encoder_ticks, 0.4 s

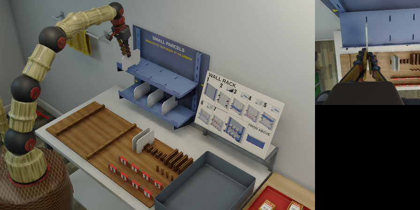R joints -34 22 19 57 -2 67 10, 664 409 451, 23 11 -97, 41 -91 0, 3. Torso joints 259. Camera 93 -1260 1425, 33 73 -60, 91 -41 1
1666,2299,2260,2698,2020,2814,2164,3,259

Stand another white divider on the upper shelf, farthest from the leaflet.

1676,2476,2181,2523,2023,2879,2150,0,259
